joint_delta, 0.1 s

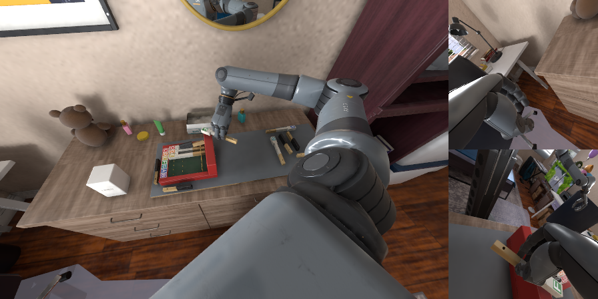R joints 41 80 -43 98 121 -87 -91, 477 -350 162, 1 0 -100, -43 90 0, 7, tips 17 36 122, 25 60 124, 6 59 124, -14 42 57. L joints -35 71 16 127 40 -58 56, 439 453 175, 1 -1 -100, -90 -43 -1, 23, tips 17 -27 124, 25 -67 125, 6 -67 125, -14 -68 121. Torso joints 700. Base. Head -38 52. Camera 109 -82 649, 49 -36 -79, -61 -79 -2

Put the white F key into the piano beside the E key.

R568406466465460444483493t502519493i499489496m500492496r500499500 L500500500499501501500501t500500500i500500500m500500500r500500500 B500500500
